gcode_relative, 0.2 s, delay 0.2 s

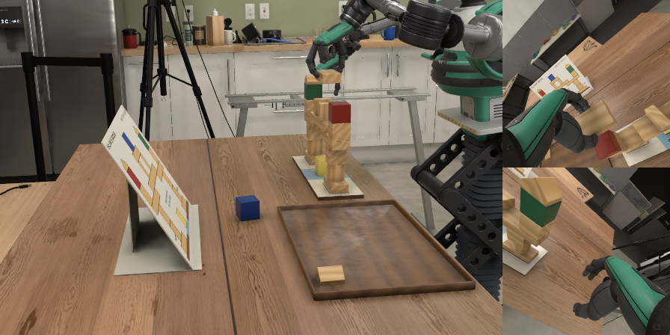R 330 -520 205, -1 0 -100, 100 0 -1, 56, tips 15 11 125, 24 82 126, 6 82 126, -10 40 66, -22 39 60. L 443 3 349, 0 0 -100, -100 -1 0, 46, tips 14 -14 124, 24 -75 125, 6 -75 125, -10 -42 56, -22 -41 51. Base. Camera 816 1699 580, -9 -96 -28, -99 10 -2

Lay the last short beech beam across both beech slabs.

T1 G91 G1 X0.0 Y0.0 Z0.0 A0.0 B0.0 C0.0 S55.6
T2 G91 G1 X-8.3 Y-44.2 Z-13.9 A0.0 B0.0 C0.0 S31.5
